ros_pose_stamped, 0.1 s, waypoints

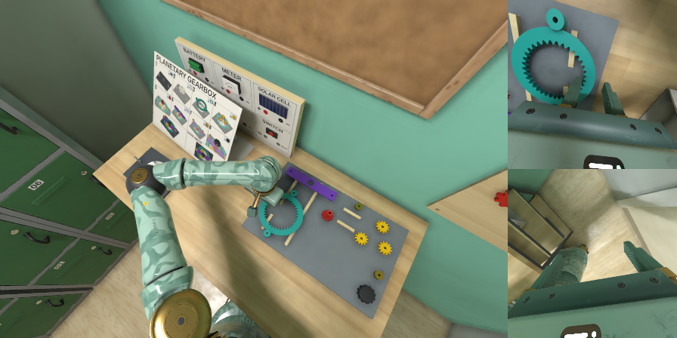R 505 -404 187, 0 0 -100, 0 -100 0, 110. L 391 445 52, 0 0 -100, -46 89 0, 38. Camera 275 229 776, 18 41 -89, 88 -46 -4
right_pose: {position: {x: 0.5047, y: -0.4036, z: 0.1870}, orientation: {x: 1.000, y: 0.000, z: 0.000, w: 0.001}}
right_gripper: {position: 0.1100}
left_pose: {position: {x: 0.3913, y: 0.4445, z: 0.0525}, orientation: {x: 0.235, y: -0.972, z: 0.000, w: 0.002}}
left_gripper: {position: 0.0380}

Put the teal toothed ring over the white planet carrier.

right_pose: {position: {x: 0.5049, y: -0.4035, z: 0.1870}, orientation: {x: 1.000, y: -0.001, z: -0.001, w: 0.000}}
left_pose: {position: {x: 0.3964, y: 0.4408, z: 0.0481}, orientation: {x: 0.231, y: -0.973, z: 0.000, w: 0.001}}
